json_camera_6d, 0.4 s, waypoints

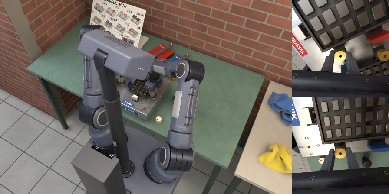R 42 -25 1485, 1 61 79, 52 -68 52, 26. L -141 -108 1551, 1 61 79, 88 -38 28, 26. Base. Camera 2096, -1 -61 -79
{"right": {"position": [0.042, -0.025, 1.485], "rotation": [-0.853, -0.407, 0.325, 0.521, -0.680, 0.516], "gripper": 0.026}, "left": {"position": [-0.141, -0.108, 1.551], "rotation": [-0.473, -0.696, 0.541, 0.881, -0.383, 0.279], "gripper": 0.026}, "base": [0.000, 0.000, 0.000]}

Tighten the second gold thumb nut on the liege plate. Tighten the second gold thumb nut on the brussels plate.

{"right": {"position": [0.042, -0.025, 1.485], "rotation": [-0.082, -0.789, 0.609, 0.997, -0.070, 0.043], "gripper": 0.000}, "left": {"position": [-0.141, -0.108, 1.551], "rotation": [0.433, -0.717, 0.547, 0.901, 0.338, -0.271], "gripper": 0.000}, "base": [0.000, 0.000, 0.000]}
